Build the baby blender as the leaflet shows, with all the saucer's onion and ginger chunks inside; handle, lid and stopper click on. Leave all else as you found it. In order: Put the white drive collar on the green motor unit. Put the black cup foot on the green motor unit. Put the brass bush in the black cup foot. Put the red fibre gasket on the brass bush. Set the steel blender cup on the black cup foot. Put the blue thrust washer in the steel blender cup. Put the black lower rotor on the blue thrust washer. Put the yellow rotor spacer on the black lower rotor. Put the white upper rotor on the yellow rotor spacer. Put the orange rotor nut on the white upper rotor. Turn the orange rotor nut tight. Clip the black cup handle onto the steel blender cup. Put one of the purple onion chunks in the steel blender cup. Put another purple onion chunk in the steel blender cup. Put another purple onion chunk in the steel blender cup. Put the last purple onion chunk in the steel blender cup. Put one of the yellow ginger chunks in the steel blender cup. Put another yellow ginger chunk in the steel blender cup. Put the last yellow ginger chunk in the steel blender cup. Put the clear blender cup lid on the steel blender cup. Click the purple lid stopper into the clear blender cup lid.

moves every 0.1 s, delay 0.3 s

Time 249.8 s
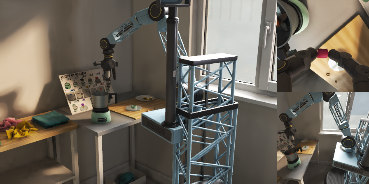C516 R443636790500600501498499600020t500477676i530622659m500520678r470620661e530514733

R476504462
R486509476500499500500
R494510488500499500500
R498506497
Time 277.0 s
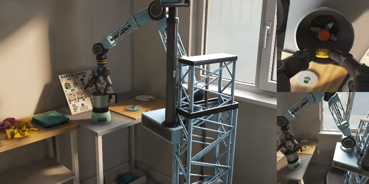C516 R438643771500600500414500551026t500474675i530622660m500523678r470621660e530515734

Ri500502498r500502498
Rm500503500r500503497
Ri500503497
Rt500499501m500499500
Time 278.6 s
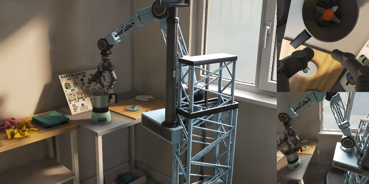C516 R449637785500600500410500544033t500471676i530625657m500527678r470625657e539514736

R540519551500488499500
R539520550501489500500
R539520550501490500500
R539520550501491500500
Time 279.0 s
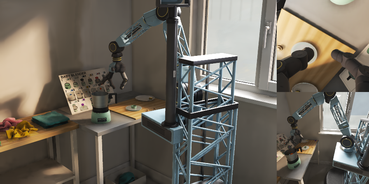C516 R465645807500600499403500526033t500471676i530625657m500527678r470625657e545518747

R539521550500491500500
R539520550500491500500e520520531
R539520549501490500500e521522531
R539520549501489500500
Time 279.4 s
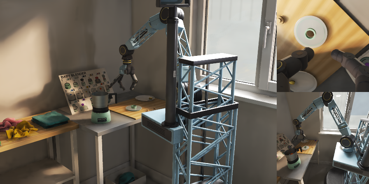C516 R482654828500600500401500511033t500471676i530625657m500527678r470625657e552524760

R539520549501487500500
R539521550501485500500
R539522550501486500500
R538522549501489500500e509528526
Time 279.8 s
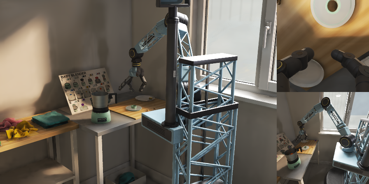C516 R501663852500600500400500492033t500471676i530625657m500527678r470625657e561535773

R535520545501494499500e504526522
R530519539501498499500e502524519
R523515529501499500500e500519514
R513511518e500512509
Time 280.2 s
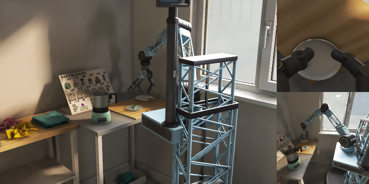C516 R517672873500600499403500476033t500471676i530625657m500527678r470625657e566547785

R505506507
R502502502
hold
hold
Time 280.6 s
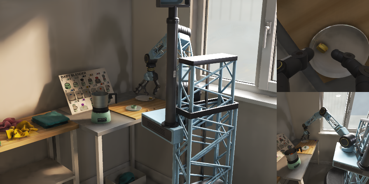C516 R523678882500600500403500475033t500471676i530625657m500527678r470625657e567554790

hold
hold
R499500500500507500500t500502500m500498500
R498501501500517500500t500506500m500494500
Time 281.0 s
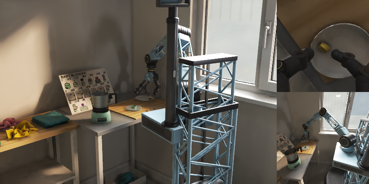C516 R524678882500600500403500475033t500471676i530625657m500527678r470625657e567553789

R497502502500530500500t500509500m500491500
R497502502500539500500t500505500m500495500
R497505501500537499500t500505500m500495500
R497507500500528499500t500501500m500499500
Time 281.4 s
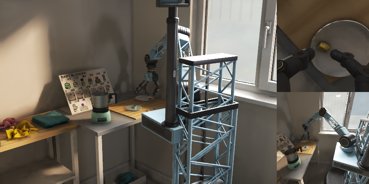C516 R523678882500600500400500499024t500475676i530625657m500522678r470625657e564553789

R498510500500515500500t500503499i500496503m500494498r500496503
R501510500t500501500i500501500m500499500r500499500
R501507500t500504500i500501499m500496500r500501499
Rm500497501
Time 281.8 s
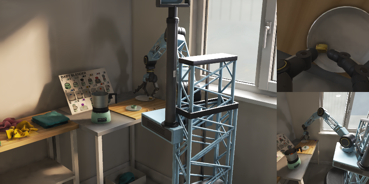C516 R522682882500600500409500541014t500479675i530623658m500516677r470623659e558554789

Rt500504500m500496500
Rt500504500m500495500
Rt500504500m500495500
Rt500504500m500495500
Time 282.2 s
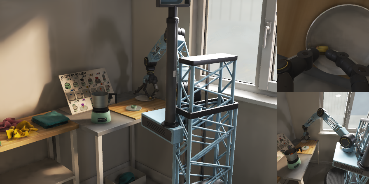C516 R522683882500600500408500540008t500482676i530625657m500514678r470625656e558555790

Rt500504500m500495500
Rt500501500m500497499
Rt500503499i500496504m500493497r500495504
R499501500t500503498i500493506r500493506
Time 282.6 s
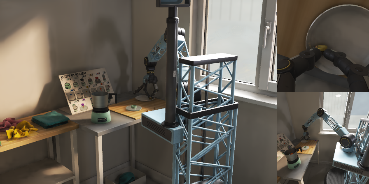C516 R522683882500600500408500540002t500485676i530625657m500511679r470625656e558555790

R495501501r500493506
R490501502i500492506r500492506
R486501503i500492506r500492506
R487501503i500493505m500494497
R492500502t500500499i500499501m500500498r500500501
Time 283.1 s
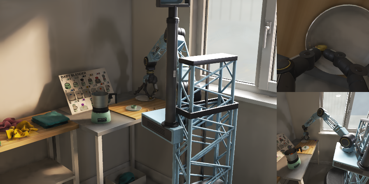C516 R521683883500600500408500540002t500484676i530618662m500510679r470618662e557555790

R498499501t500492500i500508494m500510500r500508494
Rt500487500i500512490m500517500r500511491
Rt500486501i500510491m500516501r500510492
R500499500t500491500
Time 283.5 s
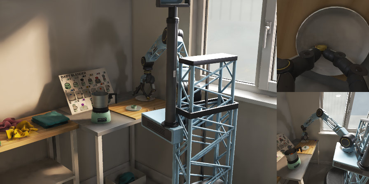C516 R516683884500600499408500540004t500483675i530614665m500511677r470615665e555557791

hold
R500499500m500502500
Ri500501500
R500500500
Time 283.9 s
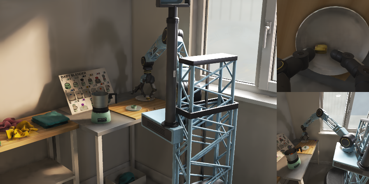C516 R517683884500600500408500540032t500471676i530624657m500526678r470625657e555556791

R502503498500499500500
R503505496500498500500
R502507497
R501507499
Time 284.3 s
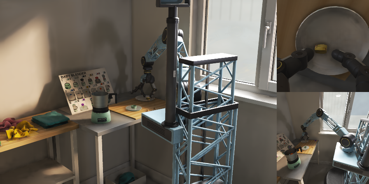C516 R517683883500600500408500539034t500470676i530625656m500528678r470625657e555556791

R500505500
hold
Rt500501500m500499500
Rt500505500m500495500
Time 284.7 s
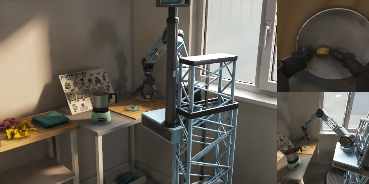C516 R517685883500600500408500538034t500470676i530625657m500527678r470625657e555557791

Rt500508500m500492500
Rt500511500m500489500
Rt500502500m500499500
Ri500498501m500499499r500498502
Ri500497502r500497503
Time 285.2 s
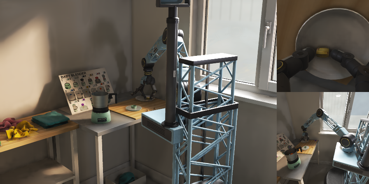C516 R517685883500600500408500539024t500475676i530625657m500522678r470625657e555557791

Ri500498502
Rt500501500i500497503m500498500
hold
Ri500498502
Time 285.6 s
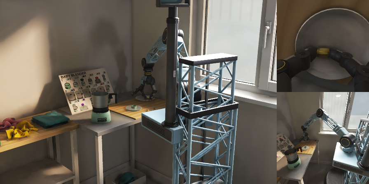C516 R517685883500600500408500539023t500476676i530622659m500522678r470623658e555557791

hold
R500495500i500501499
R500488499
R498481496501502500500m500497499
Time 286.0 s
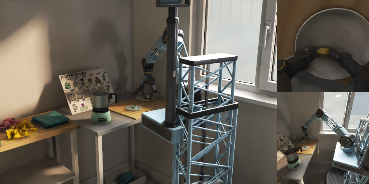C516 R517685883500600500408500539023t500476676i530621661m500522678r470622660e555557791

R494478490501503500500
R484477477500506500500
R475477464499509500500
R469477455500510500500
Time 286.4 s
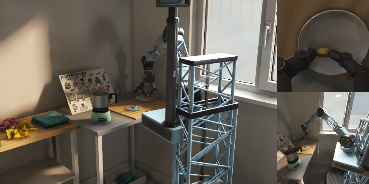C516 R516677880500600501409500542023t500476676i530619662m500522678r470622660e555552788

R467477450500510500500
R466477448499510500500t500502499
R465477448499510500500
R465478448499509500500
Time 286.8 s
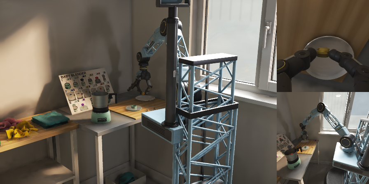C516 R504669863500600501415499553022t500476676i530618663m500522678r470622660e549538775

R465478448499509500500e488476466
R465477448499510500500e489478467
R465477449499510500500e489480466
R465477449499510500500e490482466
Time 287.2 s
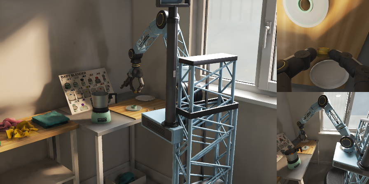C516 R487658838500600501425499566022t500476676i530618663m500522678r470622660e543526760

R465478449499510500500e491483467
R465477449499510500500e492484468
R465477448500509500500
R465478448500509500500
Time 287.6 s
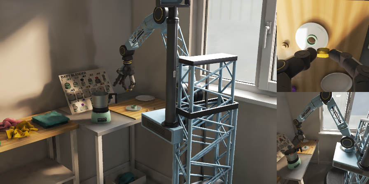C516 R473649816500600500436500577022t500476676i530618663m500522678r470622660e538518745

R465478448499510500500
R465478449499510500500
R465478449499510500500
R466479450499510500500
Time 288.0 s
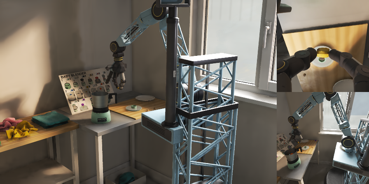C516 R459640796500600501446499584022t500476676i530618663m500522678r470622660e535512731

R469482453499510500500
R475494462500509500500
R482506473500507500500
R490515486499505500500
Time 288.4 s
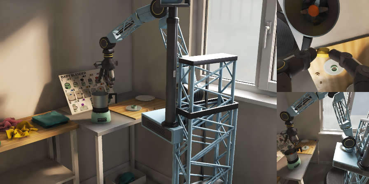C516 R445632775500600500459500591022t500476676i530618663m500522678r470622660e533509721

R496516495499503501500
R500510499
hold
hold
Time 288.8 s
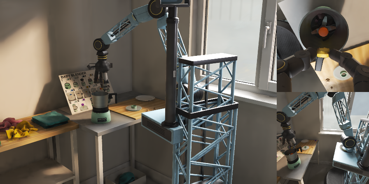C516 R440636767500600500467500594022t500476676i530618663m500522678r470622660e529510720

hold
R500506501
R500513500t500501500i500502498m500498500
R501517500i500501499m500499500
R501515500t500499500i500501500m500501500
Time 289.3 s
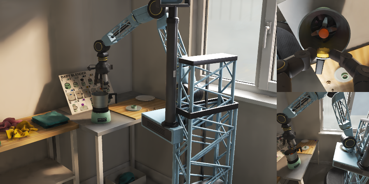C516 R440638767500600500467500594022t500476676i530618663m500522678r470622660e529510721

R500509500
R500503500t500499500m500501500
Rt500498500i500500501m500501500
Rt500497500i500502499m500503500
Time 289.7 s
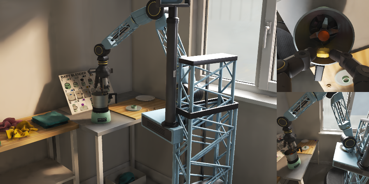C516 R440644767500600500467500594024t500475676i530617663m500523678r470622660e527512723

Ri500503497r500502499
Ri500504496r500502498
Rr500502498
R500496500t500497500i500508493m500503500
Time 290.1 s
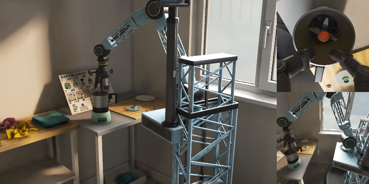C516 R440644767500600500467500594028t500473676i530619662m500525678r470622659e527512723

R500489500t500494500m500506500r500504497
R500482500t500492500i500505496m500508500
R501476500i500503497r500503497
R506479506r500501499
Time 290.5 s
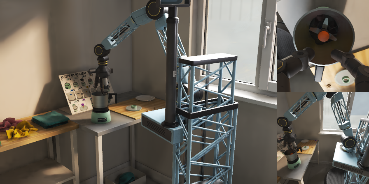C516 R440641767500600500467500594037t500469676i530623659m500529678r470623659e527511722

R515488516
R525498529
R535505539
R542510545
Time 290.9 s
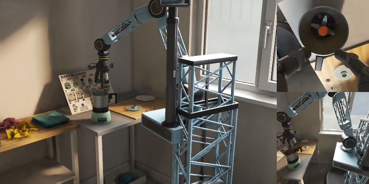C516 R444634772500600500467500594046t500464676i530624657m500534678r470625657e531509720

R545513548
R545516548
R544518547
R543523546
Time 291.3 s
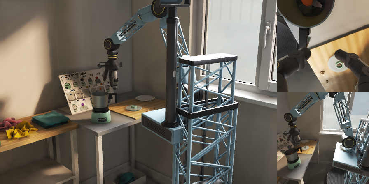C516 R459638788500600500467500594046t500464676i530625657m500534678r470625657e536509725

R541529544e506511530
R537538540
R532546534501499499500
R523551525
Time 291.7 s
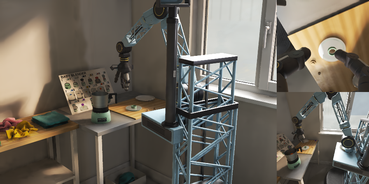C516 R480649810500600499467500594046t500464676i530625657m500534678r470625657e539513735

R514552515
R507543507
R502530502
R500516499
